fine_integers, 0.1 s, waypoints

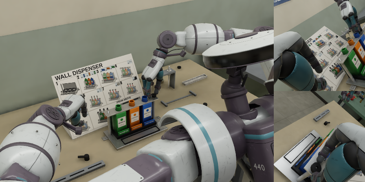R 629 24 959, -1 -1 -100, -32 95 -1, 13, tips 21 33 153, 24 79 154, 9 55 78. L 515 389 1013, 40 -30 -87, -68 54 -50, 4, tips 21 -41 153, 24 -76 155, 8 -54 93. Base. Camera -383 575 1671, 77 -36 -52, -43 -90 -2
62864,2411,95861,5108,-30927,133,1349,2129,3337,15285,2367,7918,15436,898,5533,7843,51532,38892,101287,-12394,25434,-6714,423,2114,-4060,15295,2351,-7617,15537,803,-5429,9261,0,0,0

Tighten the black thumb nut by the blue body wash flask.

62838,2437,95863,5069,-30891,178,1283,2108,3483,15274,2386,7941,15440,898,5538,7838,51494,38908,101325,-12557,25278,-6729,499,2127,-4111,15299,2341,-7602,15531,797,-5431,9274,-52,-24,2
